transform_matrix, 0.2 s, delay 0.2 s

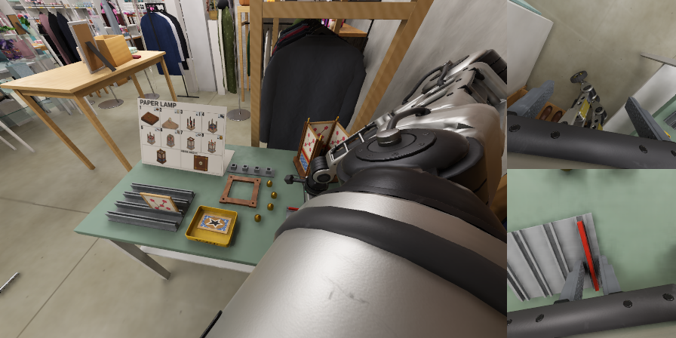R 161 -447 25, 0 0 -100, 52 -86 0, 24. L 240 400 331, 0 0 -100, 79 -62 0, 110. Base. Head -50 45. Camera 92 -62 573, 46 -54 -71, -77 -64 0
right matrix: 0.857 0.516 0.001 0.161 0.516 -0.857 -0.002 -0.447 0.000 0.002 -1.000 0.025; gripper: 0.024
left matrix: 0.618 0.786 -0.001 0.240 0.786 -0.618 -0.001 0.400 -0.001 0.000 -1.000 0.331; gripper: 0.110
base: 0.000 0.000 0.000
head: -0.872 0.784

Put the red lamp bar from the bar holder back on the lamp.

right matrix: 0.859 0.512 0.001 0.161 0.512 -0.859 -0.002 -0.447 0.000 0.002 -1.000 0.026; gripper: 0.000
head: -0.869 0.784
